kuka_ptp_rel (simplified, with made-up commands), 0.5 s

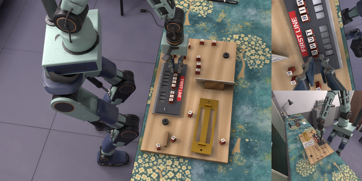R joints 16 27 2 127 -1 25 -88, 396 -89 73, 0 1 -100, -97 25 0, 13. Torso joints 324. Camera 319 -952 1270, -6 54 -84, 99 -5 -11

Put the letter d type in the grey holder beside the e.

PTP_REL {A1 -0.07, A2 1.32, A3 -0.05, A4 0.04, A5 -0.14, A6 -1.37, A7 0.14}
GRIP(9.4)
